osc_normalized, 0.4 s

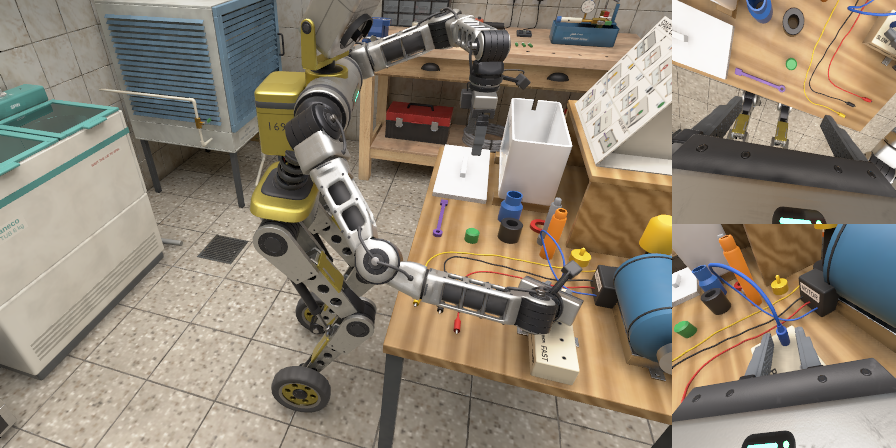R 588 -303 61, 47 77 -42, 85 -52 0, 31. L 400 -53 286, 0 0 -100, 0 -100 0, 110. Base. Camera 233 -1038 727, -14 80 -59, 99 16 -1

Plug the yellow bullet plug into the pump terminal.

[-0.036, -0.038, 0.019, -0.009, 0.010, 0.000, 0.43, 0.000, 0.000, 0.000, 0.000, 0.000, 0.000, -1.00, 0.000, 0.000, 0.000]
